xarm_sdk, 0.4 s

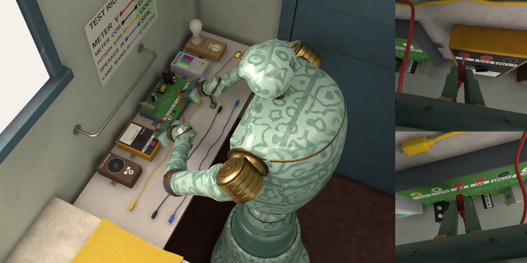R 524 -284 82, 77 0 -64, 0 100 0, 12. L 521 -55 84, 74 -17 -65, 22 97 0, 12. Base. Camera -170 820 1684, 28 -49 -82, -89 -46 -3
right.set_servo_cartesian([523.8, -283.7, 81.6, 179.8, 50.2, 179.9])
right.set_gripper_position(91)
left.set_servo_cartesian([520.5, -54.7, 83.8, -180.0, 49.7, 167.0])
left.set_gripper_position(91)
base.move(0.0, 0.0, 0.0)

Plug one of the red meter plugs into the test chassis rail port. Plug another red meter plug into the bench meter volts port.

right.set_servo_cartesian([522.9, -283.3, 68.7, 179.7, 50.2, 179.8])
right.set_gripper_position(0)
left.set_servo_cartesian([520.0, -55.1, 69.2, -179.9, 49.7, 167.1])
left.set_gripper_position(0)
base.move(0.2, 0.0, 0.0)
